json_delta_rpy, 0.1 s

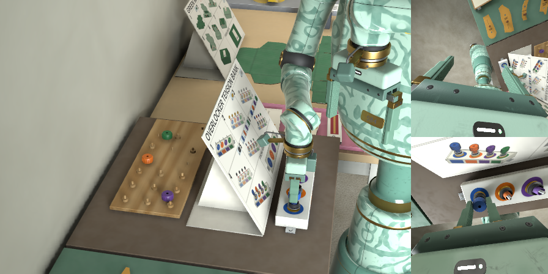R 216 -142 77, 0 0 -100, -78 -62 0, 29. L 389 134 467, 0 0 -100, 0 -100 0, 110. Base. Camera 1264 729 1080, -56 -64 -53, -75 66 -1

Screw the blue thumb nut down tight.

{"right": {"rotation": {"roll": 0.0, "pitch": 0.0, "yaw": 6.0}, "grip": 0.19}}
